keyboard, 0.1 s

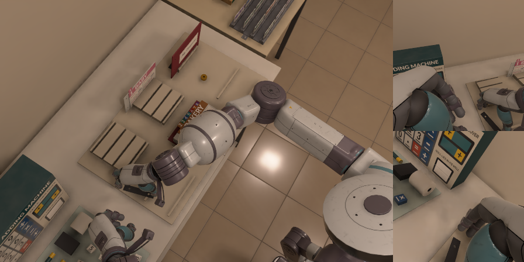R -81 1322 384, 6 100 -4, -96 7 28, 98, tips 21 1 153, 30 120 155, 6 118 155. L -100 1117 223, 31 89 35, 85 -9 -52, 16, tips 21 -40 153, 29 -76 154, 6 -76 154. Base. Camera 1386, 8 91 41, 100 -9 0

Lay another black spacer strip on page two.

R> f7 x10 thumb 0 -4 -1 L> x1
